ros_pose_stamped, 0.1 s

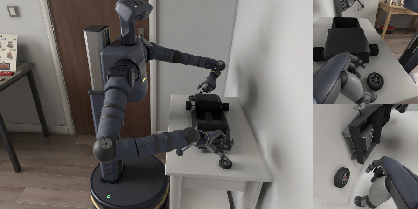R 536 -314 78, 81 -7 -59, 9 100 0, 45, tips 15 6 124, 15 88 125, 6 44 74, -10 40 66, -22 39 59. L 428 305 64, -66 -9 -75, -13 99 0, 45, tips 15 -6 124, 15 -88 125, 6 -43 74, -10 -40 66, -21 -39 59. Base. Camera 365 -1153 758, -13 86 -49, 99 15 0
right_pose: {position: {x: 0.5357, y: -0.3142, z: 0.0777}, orientation: {x: 0.038, y: 0.890, z: -0.022, w: 0.454}}
right_gripper: {position: 0.0451}
right_thumb: {thumb_x: 0.0154, thumb_y: 0.0058, thumb_z: 0.1244}
right_index: {index_x: 0.0148, index_y: 0.0882, index_z: 0.1251}
right_middle: {middle_x: 0.0061, middle_y: 0.0437, middle_z: 0.0740}
right_ring: {ring_x: -0.0100, ring_y: 0.0397, ring_z: 0.0661}
right_little: {little_x: -0.0216, little_y: 0.0391, little_z: 0.0592}
left_pose: {position: {x: 0.4285, y: 0.3045, z: 0.0639}, orientation: {x: 0.059, y: -0.932, z: 0.024, w: 0.356}}
left_gripper: {position: 0.0449}
left_thumb: {thumb_x: 0.0149, thumb_y: -0.0058, thumb_z: 0.1243}
left_index: {index_x: 0.0149, index_y: -0.0882, index_z: 0.1253}
left_middle: {middle_x: 0.0062, middle_y: -0.0432, middle_z: 0.0740}
left_ring: {ring_x: -0.0099, ring_y: -0.0399, ring_z: 0.0663}
left_little: {little_x: -0.0213, little_y: -0.0387, little_z: 0.0593}
base: {forward: 0.0000, left: 0.0000, turn_left: 0.000}

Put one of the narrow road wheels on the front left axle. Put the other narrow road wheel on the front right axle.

right_pose: {position: {x: 0.5358, y: -0.3143, z: 0.0725}, orientation: {x: 0.038, y: 0.890, z: -0.022, w: 0.454}}
right_gripper: {position: 0.0453}
right_thumb: {thumb_x: 0.0154, thumb_y: 0.0056, thumb_z: 0.1243}
right_index: {index_x: 0.0148, index_y: 0.0880, index_z: 0.1251}
right_middle: {middle_x: 0.0061, middle_y: 0.0433, middle_z: 0.0735}
right_ring: {ring_x: -0.0100, ring_y: 0.0397, ring_z: 0.0662}
right_little: {little_x: -0.0214, little_y: 0.0392, little_z: 0.0592}
left_pose: {position: {x: 0.4257, y: 0.3030, z: 0.0599}, orientation: {x: 0.059, y: -0.932, z: 0.024, w: 0.356}}
left_gripper: {position: 0.0444}
left_thumb: {thumb_x: 0.0149, thumb_y: -0.0059, thumb_z: 0.1244}
left_index: {index_x: 0.0155, index_y: -0.0878, index_z: 0.1251}
left_middle: {middle_x: 0.0062, middle_y: -0.0432, middle_z: 0.0741}
left_little: {little_x: -0.0211, little_y: -0.0388, little_z: 0.0594}
